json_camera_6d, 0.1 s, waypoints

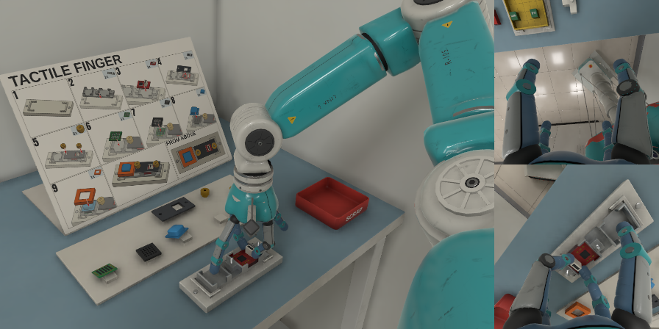R 5 139 738, -3 87 49, -69 -38 62, 14, tips 0 -14 123, 76 0 121, 0 14 123, -84 0 118. L -205 172 234, -4 86 51, 14 -50 85, 126, tips 0 73 123, 73 0 123, 0 -73 123, -73 0 123. Camera 536, 4 -86 -51
{"right": {"position": [0.005, 0.139, 0.738], "rotation": [-0.727, 0.314, -0.610, -0.686, -0.377, 0.623], "gripper": 0.014, "thumb": [0.000, -0.014, 0.123], "index": [0.076, 0.000, 0.121], "middle": [0.000, 0.014, 0.123], "ring": [-0.084, 0.000, 0.118]}, "left": {"position": [-0.205, 0.172, 0.234], "rotation": [-0.989, -0.105, 0.100, 0.139, -0.500, 0.855], "gripper": 0.126, "thumb": [0.000, 0.073, 0.123], "index": [0.073, 0.000, 0.123], "middle": [0.000, -0.073, 0.123], "ring": [-0.073, 0.000, 0.123]}}

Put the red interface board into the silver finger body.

{"right": {"position": [0.005, 0.139, 0.738], "rotation": [-0.727, 0.314, -0.611, -0.686, -0.377, 0.622], "gripper": 0.020, "thumb": [0.000, -0.017, 0.123], "index": [0.077, 0.000, 0.120], "middle": [0.000, 0.016, 0.123], "ring": [-0.085, 0.000, 0.118]}, "left": {"position": [-0.204, 0.173, 0.234], "rotation": [-0.990, -0.104, 0.100, 0.139, -0.500, 0.855], "gripper": 0.126, "thumb": [0.000, 0.073, 0.123], "index": [0.073, 0.000, 0.123], "middle": [0.000, -0.073, 0.123], "ring": [-0.073, 0.000, 0.123]}}
